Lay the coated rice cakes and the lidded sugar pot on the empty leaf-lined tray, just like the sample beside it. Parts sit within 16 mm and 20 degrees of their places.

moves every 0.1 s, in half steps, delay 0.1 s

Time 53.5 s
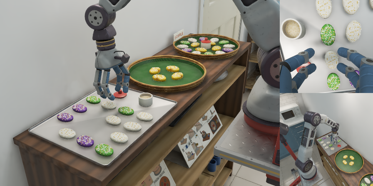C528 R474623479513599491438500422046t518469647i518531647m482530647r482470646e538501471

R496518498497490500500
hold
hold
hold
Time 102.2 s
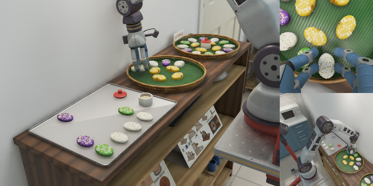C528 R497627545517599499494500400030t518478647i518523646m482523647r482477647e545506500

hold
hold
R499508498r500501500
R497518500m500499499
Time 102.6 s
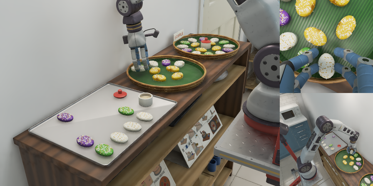C528 R497627545517599499494500400030t518478647i518523646m482523647r482477646e545506500

R497522500
R500520500
R500516500
R500512500
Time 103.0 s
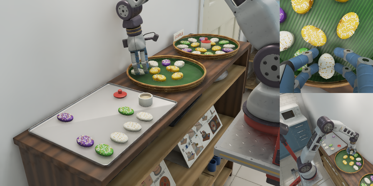C528 R497631545517599499494500400030t518478647i518523646m482523646r482477647e544507501

R500506500m500498500
hold
Rr500502500
hold
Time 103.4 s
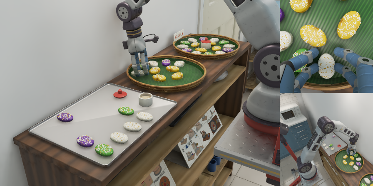C528 R497632545517599499494500400030t518478647i518523646m482523646r482477647e543508502

hold
Rt500499500i500501500m500499500r500501499
Rt500495500i500504500m500503500r500497499
Rt500494500i500506500m500506500r500495499
Rm500506500r500495500
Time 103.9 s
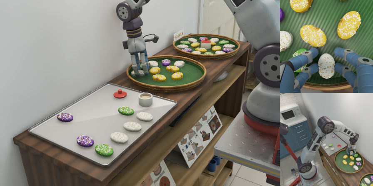C528 R497632545517599499494500400032t518476647i518524646m482524647r482476646e543508502

Rm500504500
Rm500501500
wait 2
R500480500t500498500i500502500m500501500r500498500
R496460495
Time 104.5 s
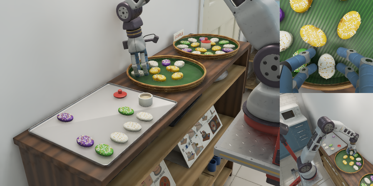C528 R497632545517599499494500400042t518471647i518529646m482529647r482471646e543508502

R484442477500504500500
R467442455500508500500m500501500
R450454430501510502500
R438472414501512502500
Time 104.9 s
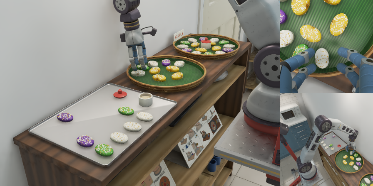C528 R494622541517599499492500400045t518470647i518531646m482530647r482470646e546504497

R432488403498514501500
R431496402498514501500
R432500403498514501500
R431500402500514503500
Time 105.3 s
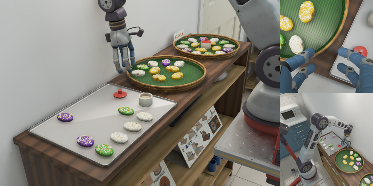C528 R481618522516599498483500402045t518470647i518531646m482530647r482470646e541503488

R432500403500514503500
R432500403498514501500
R432500403498514501500
R431502402500514503500
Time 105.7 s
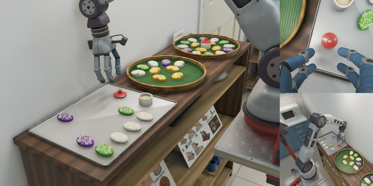C528 R468618502515599496473500404045t518470647i518531646m482530647r482470646e535505479

R431500402500514503500
R431500405498514501500
R432506406498514501500
R435512406500514503500
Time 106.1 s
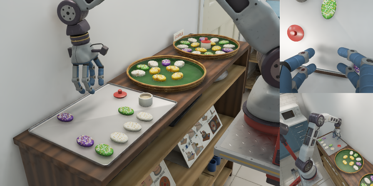C528 R454618481513599495463500407045t518470647i518531646m482530647r482470646e527510471

R441522414500512503500
R450532430501510502500
R467538455500508500500
R483538475498506501500
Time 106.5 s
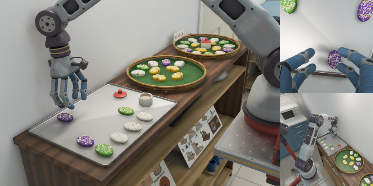C528 R442623464512599495456501410045t518470647i518531646m482530647r482470646e519517463

R494524492498504501500
hold
hold
hold
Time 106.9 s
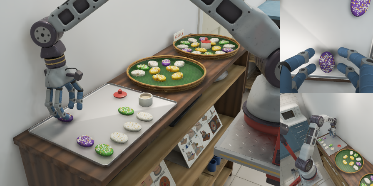C528 R440628460512599494453500412045t518470647i518531646m482530647r482470646e516520462

R500510500500498500500
R500518500500496500500
R500522500
R500518500
